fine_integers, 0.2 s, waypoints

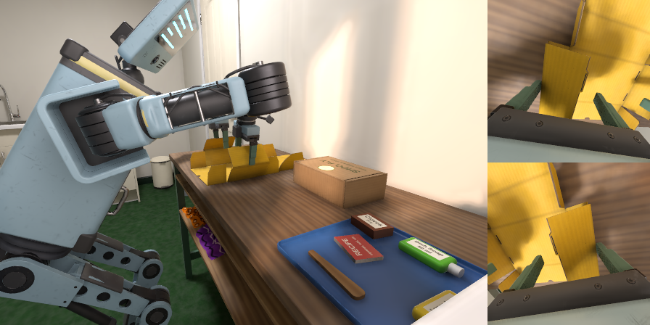R 481 -71 87, -1 14 -99, 1 -99 -14, 100. L 479 158 88, 1 -15 -99, 0 -99 15, 100. Base. Camera 111 -840 297, 41 87 -26, 90 -43 -3
48068,-7056,8669,-30006,-95,92,10009,47866,15804,8845,29957,-14,101,10023,0,0,0

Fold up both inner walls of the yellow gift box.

48075,-10979,5538,-29882,-100,108,9953,47802,19785,5763,29852,-35,89,9980,0,-2,0
